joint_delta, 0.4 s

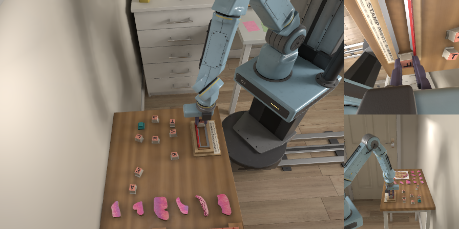R joints 4 37 11 122 -24 25 -43, 484 33 57, 0 0 -100, 84 -54 0, 21. Torso joints 524. Base. Camera 875 426 809, -33 -52 -79, -81 58 -4

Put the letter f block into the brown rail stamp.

R496510494500499487507479 B500500500
